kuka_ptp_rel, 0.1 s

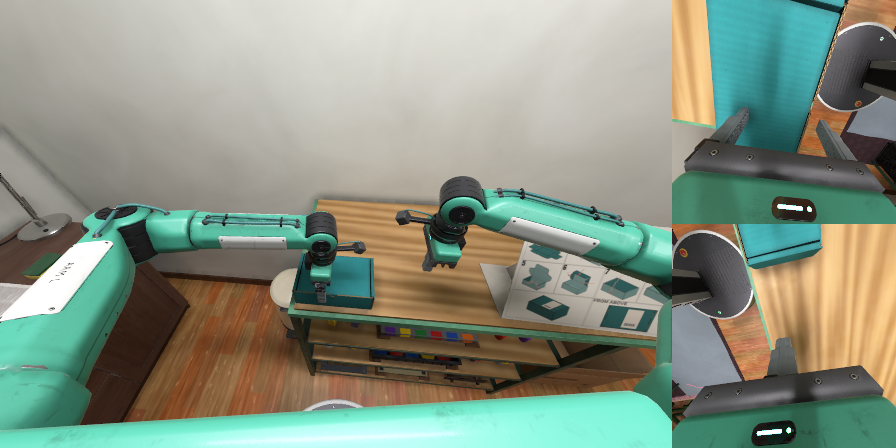R joints 73 59 -75 129 83 -96 -13, 446 -249 194, 1 0 -100, 99 -16 1, 0. L joints 78 22 -95 110 74 -84 -8, 474 11 97, 2 0 -100, -99 12 -2, 100. Torso joints 720. Base. Camera 136 -5 663, 71 -3 -71, -5 -100 0

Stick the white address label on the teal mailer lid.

R: PTP_REL {A1 0.00, A2 -0.02, A3 -0.01, A4 -0.05, A5 0.00, A6 0.00, A7 -0.03}
L: PTP_REL {A1 -0.10, A2 -0.01, A3 -0.07, A4 -0.04, A5 -0.11, A6 0.07, A7 0.00}
L: GRIP(100.0)
